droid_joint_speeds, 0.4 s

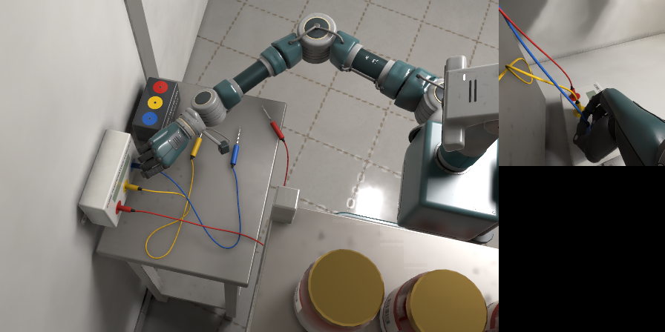R joints 87 27 -97 76 -159 -8 -150, 715 100 91, 71 43 -56, -4 82 57, 0, tips 19 40 104, 20 53 105, 6 45 63, -10 43 56, -22 42 51. Torso joints 599. Base. Camera 393 528 1211, 6 -41 -91, -98 -22 3

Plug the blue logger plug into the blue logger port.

[-0.01, 0.00, 0.01, 0.01, 0.00, 0.01, -0.01, 1.00, -0.003, -0.002, 0.002, -0.002, 0.006, 0.003, 0.000, -0.003, 0.010, 0.000, -0.001, 0.006, 0.002, -0.002, 0.007, 0.000, 0.000, 0.000, 0.000]
